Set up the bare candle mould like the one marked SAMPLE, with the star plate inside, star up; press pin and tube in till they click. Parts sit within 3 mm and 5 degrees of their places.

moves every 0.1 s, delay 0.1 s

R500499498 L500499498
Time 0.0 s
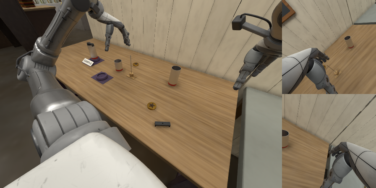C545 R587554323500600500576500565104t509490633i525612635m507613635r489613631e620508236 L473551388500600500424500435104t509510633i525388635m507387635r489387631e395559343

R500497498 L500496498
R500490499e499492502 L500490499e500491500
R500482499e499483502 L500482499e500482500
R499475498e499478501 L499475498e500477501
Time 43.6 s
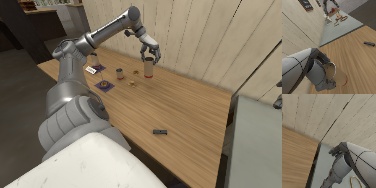C545 R602554303500600500581500559104t509490633i525612635m507613635r489613631e630509215 L512576397499600500404499526049t513485634i525420635m506421635r489454560e420551362

L453483506499484501500t502462490e470492477
L452483507499484501500t502462490
L450484507500483501500t502462490
L450483507500483502500t502462490
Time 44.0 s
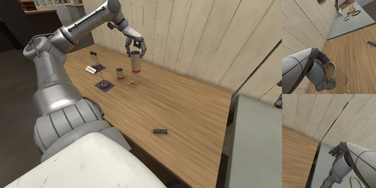C545 R603553303500600500581500559104t509490633i525612635m507613635r489613631e630509215 L492568401499600499400499502049t513485634i525420635m506422635r489454560e405547352

L450483507500483502500t501462490
L451482507500484502500t501461490
L450483507499485502500t501461490
L450483507499485502500t501461490e491502491
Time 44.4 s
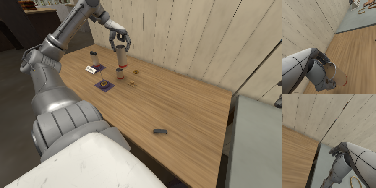C545 R603553303500600500581500559104t509490633i525612635m507613635r489613631e630509215 L471560405499600500403499477049t513485634i525420635m506422635r489454560e399556346

L450483507500486501500t501461490
L450483507500487501500t501461490
L449487507500488502500t501461490e493496493
L450493507500489502500t501461490e488492487
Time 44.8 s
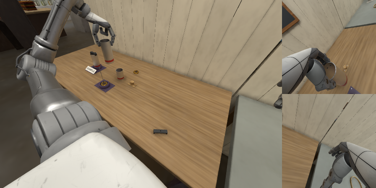C545 R603553303500600500581500559104t509490633i525612635m507613635r489613631e630509215 L449554409499600499410499457049t513486634i525420635m506422635r489454560e395559343

L458512505500490501500t501461490e487504485
L469532504499492501500t501461490
L483546502499495501500t501461490
L494551500t501461490
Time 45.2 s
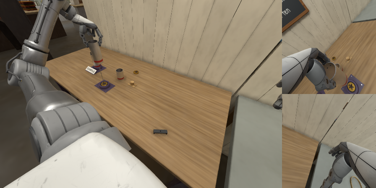C545 R603554303500600500581500559104t509490633i525612635m507613635r489613631e630509215 L432559412498600498417498444049t513485634i525420635m506422635r489454560e390562337

L499551499501499501500t500461490
L500549498t500462490
L500543498t500461490
L500538498t500461490
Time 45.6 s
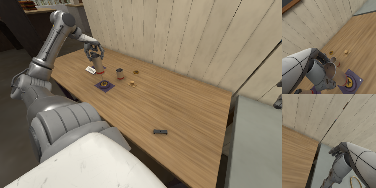C545 R603554303500600500581500559104t509490633i525612635m507613635r489613631e630509215 L430581413497600498418497442049t513486634i525420635m506422635r489454560e388575330

L501531498t500461490
L500523499t500461490m500519493
L500515499t500461490
L500510498t500461490
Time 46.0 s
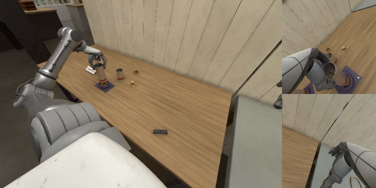C545 R603553303500600500581500559104t509490633i525612635m507613635r489613631e630509215 L430596413497600498418497442049t513486634i525420635m506422635r489454560e388583326

L500505498t500461490
Lt500461490
Lt500461490
Lt500461490
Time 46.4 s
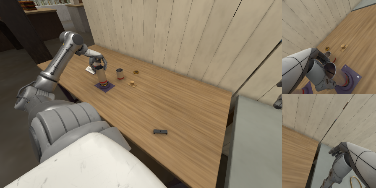C545 R603554303500600500581500559104t509490633i525612635m507613635r489613631e630509215 L430599413497600499418497442049t513486634i525420635m507422635r489454560e388585325

Lt500461490
Lt500461490
Lt500461490
Lt499461490
Lt499461490
L500500499499500499500t499461490
L500503499498500499500t499461490
L499506499t499461490
L499506499t499461490
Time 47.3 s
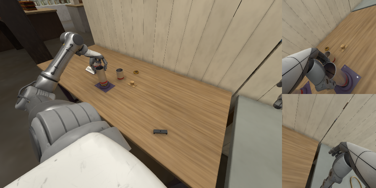C545 R603554303500600500581500559104t509490633i525612635m507613635r489613631e630509215 L430600413498600497418496442049t513486634i525420635m507422635r489454560e388585326

L500506498t499461490
L500507498t499461490
L500508498t499461490
L500509499t499461490
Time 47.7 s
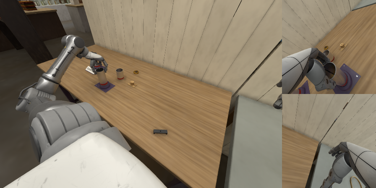C545 R603554303500600500581500559104t509490633i525612635m507613635r489613631e630509215 L430604413498600497418497442049t513486634i525420635m507422635r489454560e388587325

L500509499t499461490
L499512498t499461490
L499513499t504460490
Lt504460490
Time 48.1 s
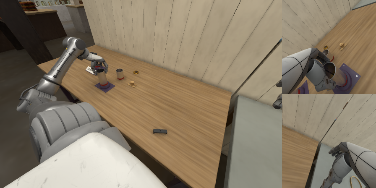C545 R603554304500600500581500559104t509490633i525612635m507613635r489613631e630509216 L430606414498600498418497442049t513487634i525421635m507423634r489454560e388588326

Lt504460490
Lt504460490
Lt504460490
L499506498t504459490
L499502498t504459490
L499498499t504459490
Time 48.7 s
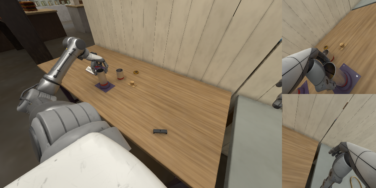C545 R603554304500600500581500559104t509490633i525612635m507613635r489613631e630509216 L430606414498600497418497442049t512487634i525422635m507423634r489454560e389588325

L499495498t504459490
L500494498t504460490
L500495498t504460490
Lt504460490
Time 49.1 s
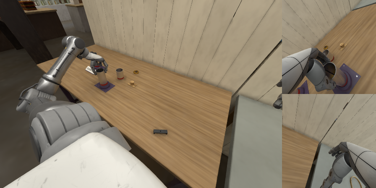C545 R603553303500600500581500559104t509490633i525612635m507613635r489613631e630509215 L430605413498600497418497442049t512487634i525421635m507423635r489454560e389587324

Lt504460490
Lt503468494i499516497m499515496
Lt501487499i499506499m500506499
Lt500501500i499500500m501500500
Li500499500m500500499
Li500499500m500499500
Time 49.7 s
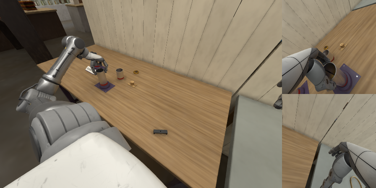C545 R603553303500600500581500559104t509490633i525612635m507613635r489613631e630509214 L430605413498600497418497442052t512489634i525420635m507421636r489454560e388588324

Lt500500499
Lt500502500i500498500m500498500
Lt499504500i500493500m500492500r500501503
Lt499504500i500490500m500487499r500501506
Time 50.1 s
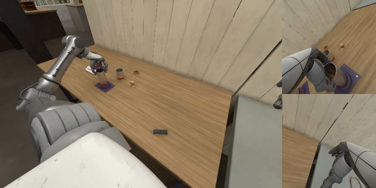C545 R603554303500600500581500559104t509490633i525612635m507613635r489613631e630509215 L430604413498600497418497442056t512490634i526418635m507419635r489454560e388587325

Li500490500m500488500r500501506
Lt500501500m500494500r500501506
Lt500499500r500501505
Lr500501504
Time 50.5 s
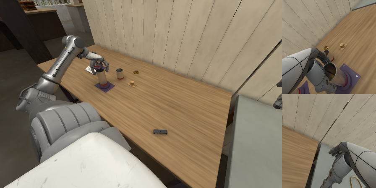C545 R603554303500600500581500559104t509490633i525612635m507613635r489613631e630509215 L430604413498600497418496442071t511493634i526407636m507407635r489455568e388587325

hold
hold
L500499499
L502499500 B498500500
L503499502 B496500500
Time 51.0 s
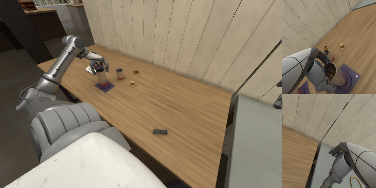C545 R603554303500600500581500559104t509490633i525612635m507613635r489613631e630509215 L430604413498600497418496442070t512492634i526407636m507407635r489456571e388587325

L504498503 B493500500
L506498504 B491500500
L508498505 B490500500
L509499506 B488500500
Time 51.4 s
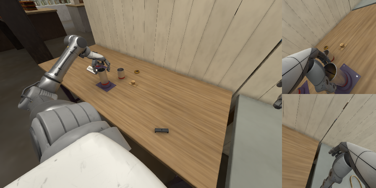C545 R603553303500600500581500559104t509490633i525612635m507613635r489613631e631509215 L433604415498600496418496442070t512492634i526407636m507407635r489456571e390586327

L510499508 B487500500
L511498508 B486500500
L512498509 B485500500
L511499508 B484500500
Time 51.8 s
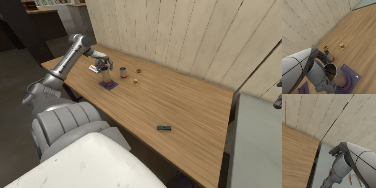C545 R603554303500600500581500559104t509490633i525612635m507613635r489613631e631509215 L437604419498600496418496442070t512492634i526407636m507407635r489456571e392585331

L511498508 B484500500
L511499508 B485500500
L511499508 B486500500
L510498508 B486500500
